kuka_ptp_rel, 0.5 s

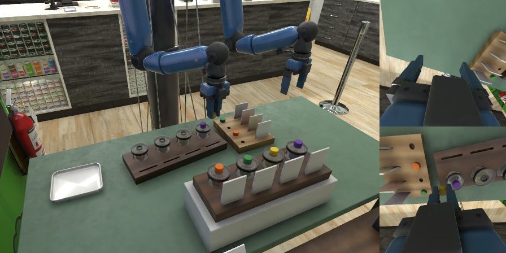R joints -25 -1 110 0 -109 29, 393 -70 979, 0 1 -100, -6 -100 -1, 20. L joints 12 7 108 0 -114 -12, 455 296 1012, 0 0 -100, 0 -100 0, 94. Torso joints 830. Base. Camera 1001 -597 1466, -68 47 -56, 56 83 1

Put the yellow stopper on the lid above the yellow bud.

R: PTP_REL {A1 17.07, A2 -6.44, A3 6.59, A4 -0.02, A5 -0.14, A6 -17.08}
R: GRIP(0.5)
L: PTP_REL {A1 0.02, A2 0.03, A3 -0.07, A4 0.01, A5 0.02, A6 -0.02}
